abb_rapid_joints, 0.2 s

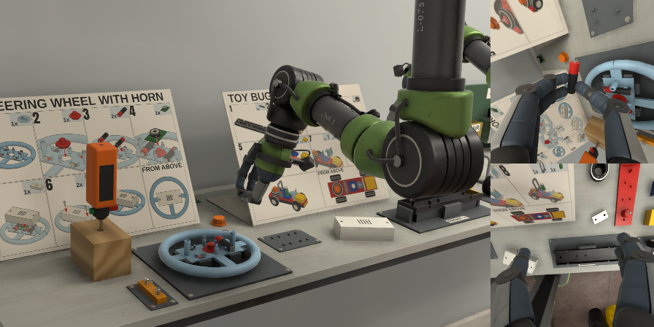R joints 0 24 84 43 -108 84, 618 -139 193, 14 5 -99, 30 -95 0, 126, tips 0 -75 146, 12 74 147, -12 74 147. L joints 9 -16 117 -15 -100 -15, 440 316 114, 62 16 -77, -78 21 -59, 9, tips 0 13 145, 12 -13 146, -12 -13 146. Torso joints 735. Base. Camera -691 721 524, 90 -32 -28, -31 -95 7
T_ROB_R: MoveAbsJ [-0.4,24.3,83.6,43.0,-108.1,83.5], vmax, fine, tool0;
T_ROB_R: g_MoveTo 126.1;
T_ROB_R: Set_thumb [0.0,-74.8,145.6];
T_ROB_R: Set_index [11.5,73.6,146.7];
T_ROB_R: Set_middle [-11.5,73.6,146.7];
T_ROB_L: MoveAbsJ [9.1,-15.6,116.5,-15.2,-99.8,-15.3], vmax, fine, tool0;
T_ROB_L: g_MoveTo 8.7;
T_ROB_L: Set_thumb [0.0,12.7,144.6];
T_ROB_L: Set_index [11.5,-12.9,146.3];
T_ROB_L: Set_middle [-11.5,-13.4,145.9];
Set_torso [734.6];
Set_base [0.0,0.0,0.0];

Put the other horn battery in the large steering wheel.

T_ROB_L: MoveAbsJ [7.9,-16.8,116.2,-24.1,-96.2,-23.5], vmax, fine, tool0;
T_ROB_L: g_MoveTo 0.0;
T_ROB_L: Set_thumb [0.0,5.0,141.5];
T_ROB_L: Set_index [11.5,-5.1,143.4];
T_ROB_L: Set_middle [-11.5,-7.7,143.7];
Set_base [-0.1,0.1,0.0];
